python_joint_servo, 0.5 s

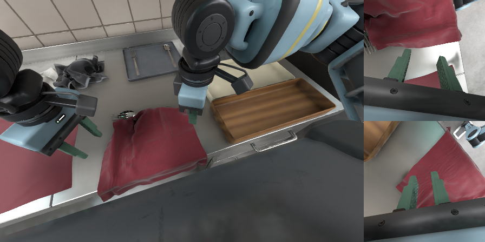R joints 125 34 -82 123 103 -98 32, 376 -112 100, -5 -2 -100, -85 52 3, 24. L joints 138 44 -97 128 -72 86 -40, 373 153 100, -5 -3 -100, -85 53 2, 46. Torso joints 381. Base. Head -17 57. Camera 190 -20 390, 52 -16 -84, -29 -96 0
right.servo_j([2.180, 0.593, -1.433, 2.154, 1.802, -1.704, 0.562])
right.gripper.move(0.024)
left.servo_j([2.413, 0.761, -1.686, 2.228, -1.252, 1.495, -0.691])
left.gripper.move(0.046)
torso.move(0.381)
base.move(0.000, 0.000, 0.000)
head.move(-0.299, 1.000)

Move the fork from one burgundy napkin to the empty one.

right.servo_j([2.179, 0.582, -1.437, 1.991, 1.747, -1.714, 0.092])
right.gripper.move(0.019)
left.servo_j([2.427, 0.712, -1.720, 2.068, -1.280, 1.505, -0.489])
torso.move(0.380)
